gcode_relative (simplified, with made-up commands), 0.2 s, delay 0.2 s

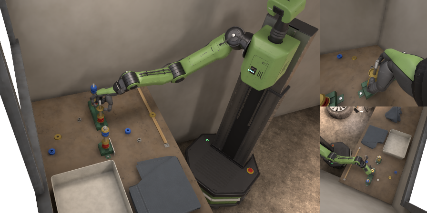R 674 -485 922, 42 10 -90, 29 -96 3, 22, tips 17 21 107, 17 72 108, 6 44 67, -10 41 60. Base. Camera 1371 326 2109, -57 -38 -73, -65 75 11

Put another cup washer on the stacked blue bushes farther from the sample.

G91 G1 X-27.6 Y12.2 Z-5.0 A-2.1 B1.8 C0.8 S29.8
M100 (middle) 0.0 0.0 1.1
M100 (ring) 0.0 0.0 1.1
